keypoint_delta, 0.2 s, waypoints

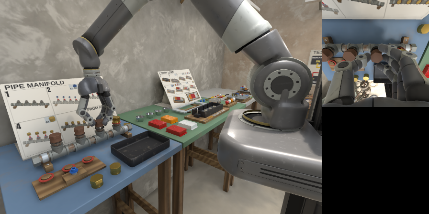R -259 233 636, 0 100 1, 71 -1 70, 29, tips 0 -24 175, 30 16 175, 0 28 179, -30 15 176. Base. Camera 1199, 0 27 96, 100 1 0

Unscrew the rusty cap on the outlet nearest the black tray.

R503500503523500500474501496t500503499i500507502m500493498r500507502 B500500500
